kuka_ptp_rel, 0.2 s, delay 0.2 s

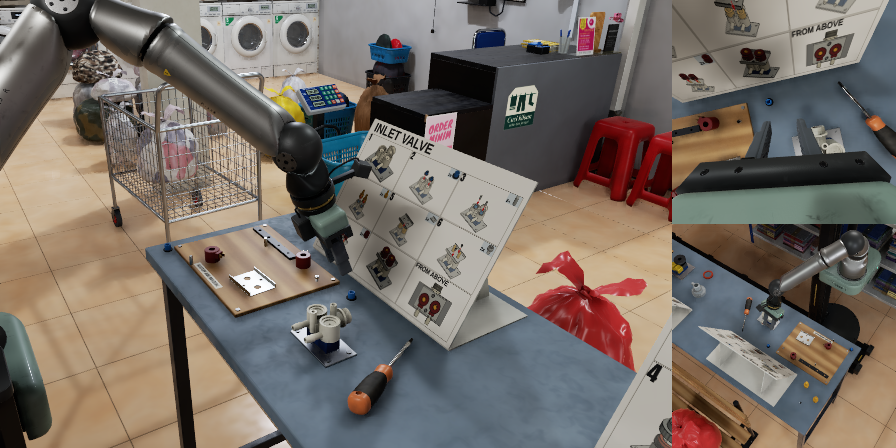R joints 71 38 -48 102 55 41 131, -106 -575 102, -1 -36 -93, -99 13 -4, 36. Torso joints 514. Base. Camera -825 -73 582, 74 -51 -43, -56 -83 3

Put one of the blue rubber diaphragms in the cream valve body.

PTP_REL {A1 1.33, A2 2.64, A3 3.22, A4 -1.69, A5 3.16, A6 -3.07, A7 -3.81}
